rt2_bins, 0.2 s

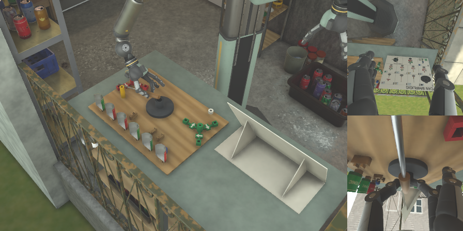R 97 -608 75, 61 26 -74, -52 84 -14, 16, tips 0 -18 144, 23 85 142, 0 16 146, -23 80 144. L 482 -48 448, 0 0 -100, 93 37 0, 126, tips 0 76 145, 23 -74 147, 0 -74 147, -23 -74 147. Camera 1229 -950 1232, -62 25 -75, 38 92 0

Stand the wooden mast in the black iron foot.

0 128 128 134 127 128 127 253 128 128 128 128 128 128 128 128 128 128 128 128 128 128 128 128 128 128 0 128 128 128 128 128 128 128 128 128 128 128 128
